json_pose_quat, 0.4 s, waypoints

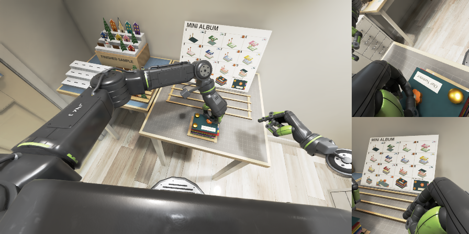R 380 -305 121, 38 65 -66, 92 -17 36, 0, tips 21 44 80, 17 48 125, 6 44 74, -10 40 66, -22 39 60. L 407 -120 65, 0 0 -100, 62 78 1, 0, tips 18 -40 107, 19 -52 108, 6 -44 74, -10 -40 66, -21 -39 59. Base. Head 5 57. Camera 92 3 548, 55 5 -84, 9 -100 0
{"right": {"position": [0.380, -0.305, 0.121], "rotation": [0.109, -0.652, -0.637, -0.397], "gripper": 0.000, "thumb": [0.021, 0.044, 0.080], "index": [0.017, 0.048, 0.125], "middle": [0.006, 0.044, 0.074], "ring": [-0.010, 0.040, 0.066], "little": [-0.022, 0.039, 0.060]}, "left": {"position": [0.407, -0.120, 0.065], "rotation": [0.001, 0.328, 0.945, 0.002], "gripper": 0.000, "thumb": [0.018, -0.040, 0.107], "index": [0.019, -0.052, 0.108], "middle": [0.006, -0.044, 0.074], "ring": [-0.010, -0.040, 0.066], "little": [-0.021, -0.039, 0.059]}, "base": [0.000, 0.000, 0.000], "head": [0.086, 0.987]}

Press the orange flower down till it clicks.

{"left": {"position": [0.407, -0.120, 0.053], "thumb": [0.018, -0.042, 0.105], "index": [0.019, -0.048, 0.106], "middle": [0.006, -0.044, 0.071], "ring": [-0.010, -0.040, 0.063], "little": [-0.021, -0.039, 0.056]}}
